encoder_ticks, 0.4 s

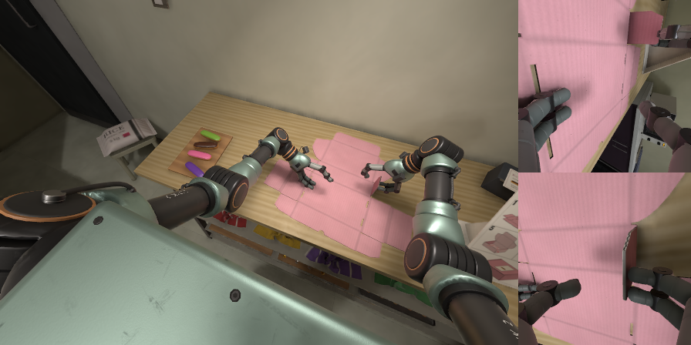R joints 45 4 50 22 -93 95, 645 -199 68, 4 33 -94, -10 -94 -33, 47, tips 0 -33 130, 12 31 131, -12 31 131. L joints 41 -6 36 55 -86 77, 574 -20 55, -12 -86 -51, -7 -50 86, 79, tips 0 49 145, 12 -47 147, -12 -47 147. Torso joints 766. Base. Camera 116 30 696, 52 23 -82, 41 -91 0
2561,2094,2616,2301,988,3129,47,0,-33,130,12,31,131,-12,31,131,2513,1984,2456,2678,1070,2925,79,0,49,145,12,-47,147,-12,-47,147,766,0,0,2048

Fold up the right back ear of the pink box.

2613,2082,2396,2434,1139,3050,45,0,-33,130,12,31,131,-12,30,130,2526,1987,2411,2689,1083,2898,95,0,49,146,12,-63,145,-12,-62,145,766,0,0,2048
